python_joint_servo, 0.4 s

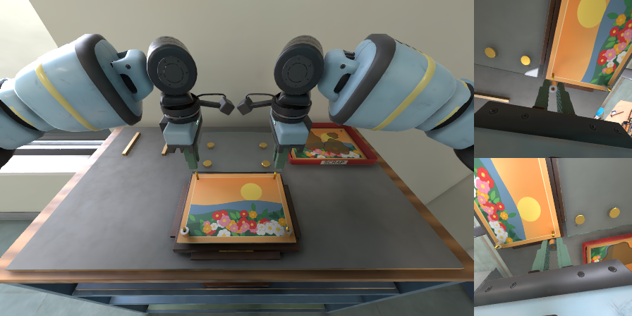R joints 128 26 -82 97 96 -101 -19, 509 -101 114, 0 -2 -100, 100 1 0, 15. L joints 128 27 -82 97 97 -100 -19, 510 104 113, 0 1 -100, -100 0 0, 15. Torso joints 338. Base. Head 0 44. Camera 219 0 402, 72 0 -69, 0 -100 0
right.servo_j([2.225, 0.462, -1.426, 1.694, 1.677, -1.764, -0.337])
right.gripper.move(0.015)
left.servo_j([2.232, 0.473, -1.438, 1.696, 1.686, -1.752, -0.336])
left.gripper.move(0.015)
torso.move(0.338)
base.move(0.000, 0.000, 0.000)
head.move(-0.001, 0.768)

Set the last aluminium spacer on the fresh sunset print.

right.servo_j([2.205, 0.468, -1.434, 1.701, 1.657, -1.748, -0.340])
right.gripper.move(0.010)
left.servo_j([2.211, 0.477, -1.446, 1.706, 1.666, -1.738, -0.334])
left.gripper.move(0.010)
head.move(-0.003, 0.768)
